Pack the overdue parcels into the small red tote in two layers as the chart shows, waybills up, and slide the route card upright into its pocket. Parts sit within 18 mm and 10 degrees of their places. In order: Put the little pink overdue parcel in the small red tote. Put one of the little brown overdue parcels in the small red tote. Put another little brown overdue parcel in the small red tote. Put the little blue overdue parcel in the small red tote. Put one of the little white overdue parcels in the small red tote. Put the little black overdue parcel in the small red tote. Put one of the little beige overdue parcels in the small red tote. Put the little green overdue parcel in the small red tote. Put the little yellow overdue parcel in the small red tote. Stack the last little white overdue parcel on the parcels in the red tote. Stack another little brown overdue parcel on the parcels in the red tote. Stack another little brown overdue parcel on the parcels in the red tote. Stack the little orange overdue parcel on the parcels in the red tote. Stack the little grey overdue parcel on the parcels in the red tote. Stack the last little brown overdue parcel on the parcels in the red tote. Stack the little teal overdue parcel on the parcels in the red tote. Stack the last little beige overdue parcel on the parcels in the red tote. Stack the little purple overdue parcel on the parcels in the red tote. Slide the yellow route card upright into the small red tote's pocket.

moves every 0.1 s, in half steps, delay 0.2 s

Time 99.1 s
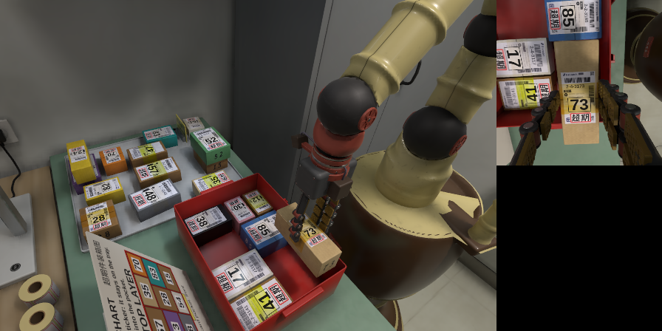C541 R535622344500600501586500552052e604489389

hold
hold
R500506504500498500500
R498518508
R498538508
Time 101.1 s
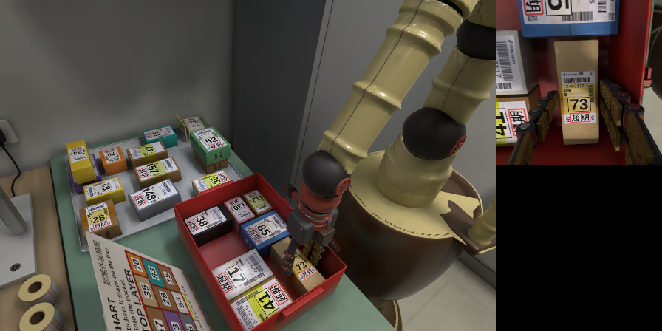C541 R535654344501600501585499553057e585498376

R500496500504500494500
R498494500509500486500
R494492498515500475500
R494490498519500469500
R496490496519500469500
R496490498517500473500
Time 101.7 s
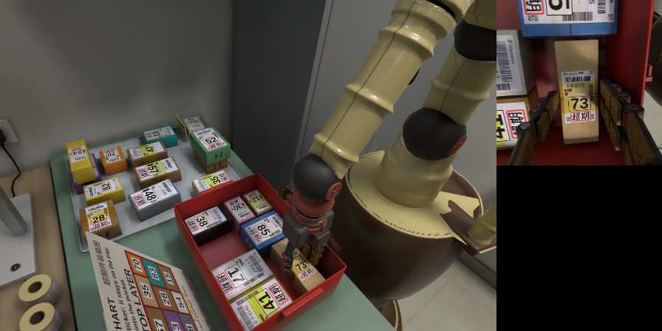C541 R535653344510599506584488553057e580500373

R500492500513500479500
R500494502509500486480
R508498506
R512500509
R519502513
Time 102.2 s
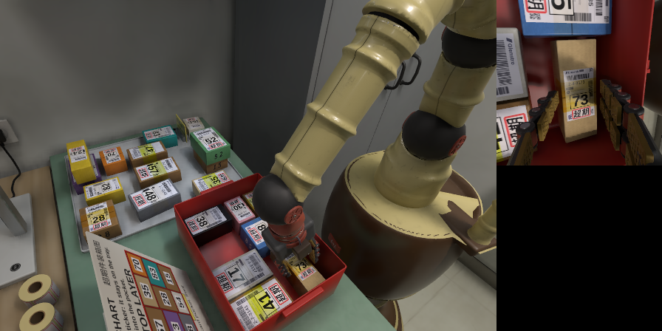C541 R534652343531593519579464549057e568505365

R517500511
R508498508
hold
hold
R502498502
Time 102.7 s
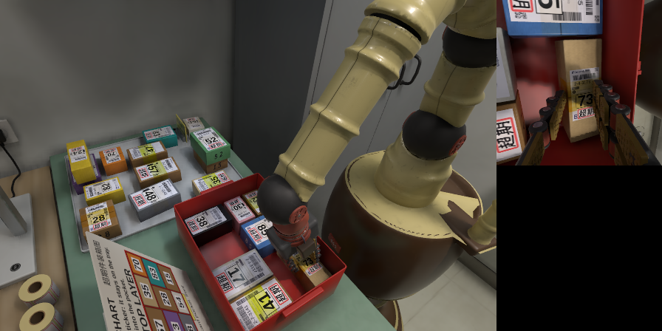C541 R537652345531593520579463549037e569505366

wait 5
R502498504
hold
hold
R500498502
hold
R498488500
R494468496498500502500
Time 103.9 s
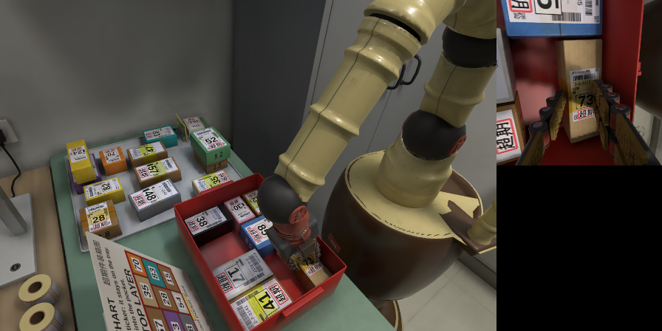C541 R537653345531593520579463549037e569505366

R490446496494500508500
R494428498487500519500
R496420500481500527500
R500416502479500531500
R491422514481500531540
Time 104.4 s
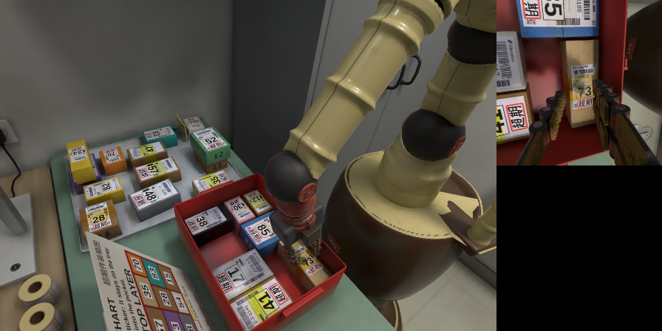C541 R535642344523596514582473551037e577499371

R474432537483500527540
R459454566489500519540
R448480586494502508540
R444498597500502502540
R442504601502500500540
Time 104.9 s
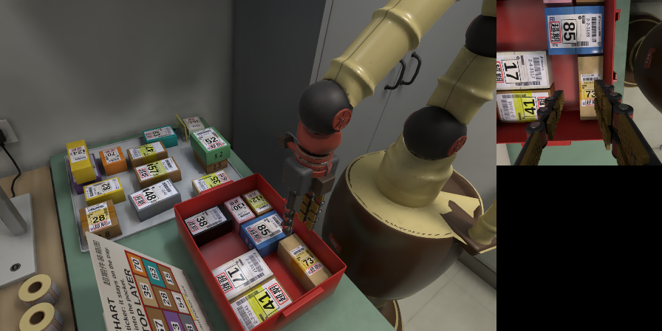C541 R529626353501600500585500553045e600490388

R445504603504500500540
R447504603504500502534
R447504603
R447506603
R445506603502502500500
